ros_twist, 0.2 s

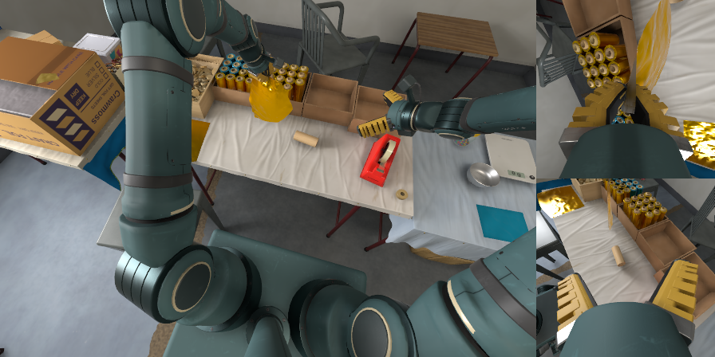R 576 -134 284, 45 69 -57, 89 -41 22, 87. L 714 211 236, 44 -19 -88, -80 36 -48, 0. Camera 72 18 742, 45 13 -89, 28 -96 0

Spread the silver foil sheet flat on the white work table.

right_twist: {linear: {x: 0.000, y: 0.000, z: 0.000}, angular: {x: 0.00, y: 0.00, z: 0.00}}
right_gripper: {position: 0.087}
left_twist: {linear: {x: -0.014, y: -0.108, z: -0.033}, angular: {x: -0.04, y: -0.01, z: -0.14}}
left_gripper: {position: 0.000}
